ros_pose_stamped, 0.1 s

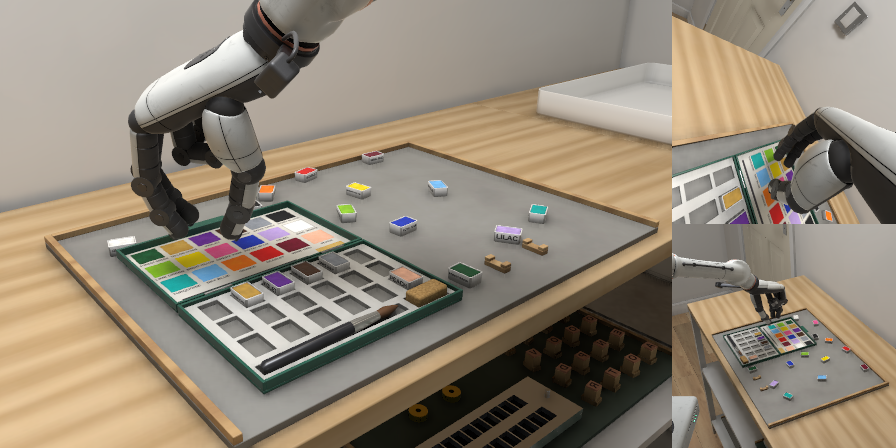R 438 475 79, 21 -3 -98, 44 90 7, 30, tips 21 41 176, 34 92 178, 9 92 178, -14 57 94, -31 56 85. Base. Camera -175 458 339, 90 -17 -41, -19 -98 -1
pose: {position: {x: 0.4378, y: 0.4751, z: 0.0791}, orientation: {x: 0.228, y: 0.968, z: 0.009, w: 0.107}}
gripper: {position: 0.0298}
thumb: {thumb_x: 0.0210, thumb_y: 0.0407, thumb_z: 0.1764}
index: {index_x: 0.0341, index_y: 0.0917, index_z: 0.1782}
middle: {middle_x: 0.0090, middle_y: 0.0920, middle_z: 0.1779}
ring: {ring_x: -0.0140, ring_y: 0.0570, ring_z: 0.0937}
little: {little_x: -0.0306, little_y: 0.0556, little_z: 0.0847}
base: {forward: 0.0000, left: 0.0000, turn_left: 0.000}

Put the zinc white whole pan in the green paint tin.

pose: {position: {x: 0.4511, y: 0.4836, z: 0.0796}, orientation: {x: 0.299, y: 0.949, z: 0.001, w: 0.103}}
gripper: {position: 0.0295}
thumb: {thumb_x: 0.0211, thumb_y: 0.0414, thumb_z: 0.1768}
middle: {middle_x: 0.0090, middle_y: 0.0916, middle_z: 0.1779}
ring: {ring_x: -0.0142, ring_y: 0.0576, ring_z: 0.0936}
little: {little_x: -0.0303, little_y: 0.0557, little_z: 0.0847}
